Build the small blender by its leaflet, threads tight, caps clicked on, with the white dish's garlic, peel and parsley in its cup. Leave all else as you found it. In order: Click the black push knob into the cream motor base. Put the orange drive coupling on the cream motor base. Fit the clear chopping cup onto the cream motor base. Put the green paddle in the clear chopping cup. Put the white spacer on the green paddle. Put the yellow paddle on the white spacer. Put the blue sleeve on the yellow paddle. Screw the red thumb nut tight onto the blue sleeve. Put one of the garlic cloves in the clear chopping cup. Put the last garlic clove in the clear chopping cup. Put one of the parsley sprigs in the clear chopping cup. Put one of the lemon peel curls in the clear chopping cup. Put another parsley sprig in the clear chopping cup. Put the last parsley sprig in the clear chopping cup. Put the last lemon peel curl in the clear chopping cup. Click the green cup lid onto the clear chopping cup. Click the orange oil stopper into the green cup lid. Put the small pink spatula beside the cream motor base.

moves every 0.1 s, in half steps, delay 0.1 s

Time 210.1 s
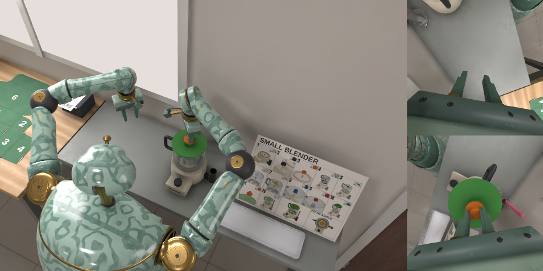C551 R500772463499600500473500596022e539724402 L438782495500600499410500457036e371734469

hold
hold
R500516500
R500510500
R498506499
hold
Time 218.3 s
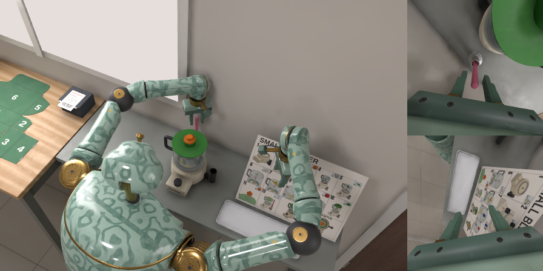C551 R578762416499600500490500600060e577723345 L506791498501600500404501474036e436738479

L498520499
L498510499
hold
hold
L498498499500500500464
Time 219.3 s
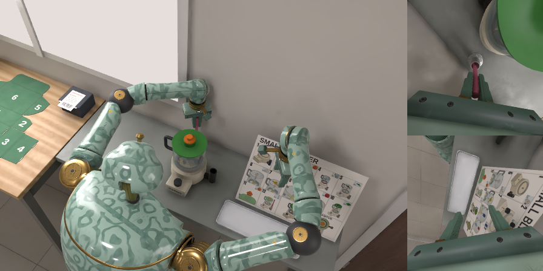C551 R578762416499600500490500600060e577723345 L506795499501600500404501474012e435741480

L498466499
L498442499
L500426497
L501424496
L505434491
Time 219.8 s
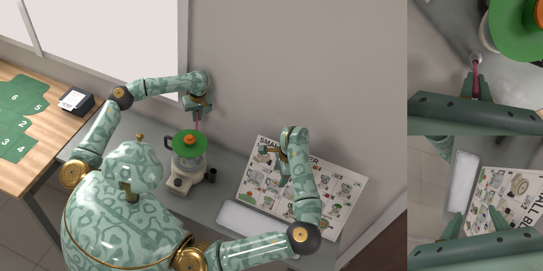C551 R578762416500600500490500600060e577723345 L506780498501600500403501474012e437733477

L518450476502500501500
L532464453502502501500
L547474430
L554480412500504500500
L555486402
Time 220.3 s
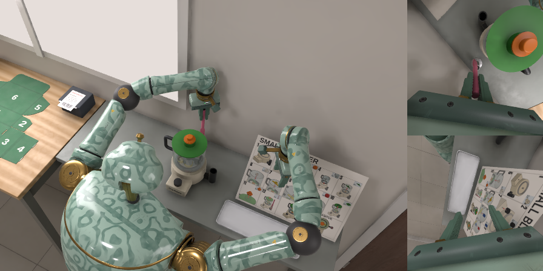C551 R578762416500600500490500600060e577723345 L514771488500600501403500475012e443728472

L548492397498504499500
L537498395498506499500
L525502400500508500500
L511504413500506500500
L503504429498504499500
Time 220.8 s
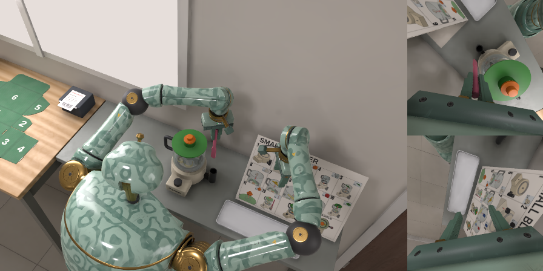C551 R578762416499600500490500600060e577723345 L525771460500600501402501480012e453723463

L496502452497504500500
L496500471
L497500485
hold
hold
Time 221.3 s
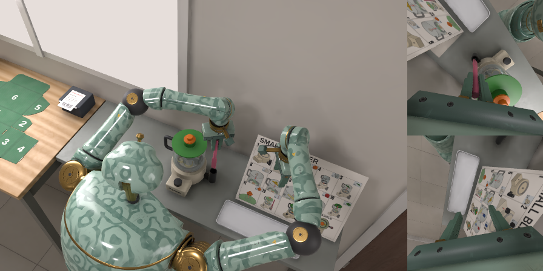C551 R578762416499600500490500600060e577723345 L525771452500600500402500482012e453722462

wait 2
L500506500
L501514498
L501522498
L501526498499500502500
L500522500
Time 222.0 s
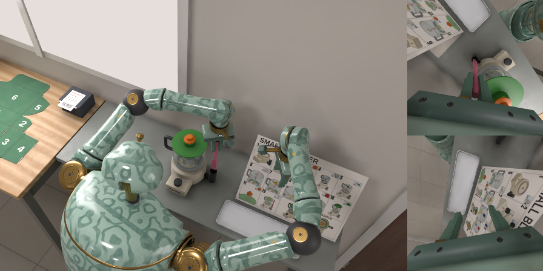C551 R578762416499600500490500600060e577723345 L525774452500600500402500482012e453723462

L500516500
L500510500
L498508499
L498504499
hold
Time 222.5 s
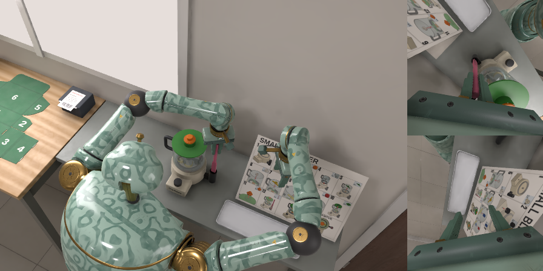C551 R578762416499600500490500600060e577723345 L526778452500600499402500482012e454725463

hold
L498512499
L498526499
L500544500
L499554502
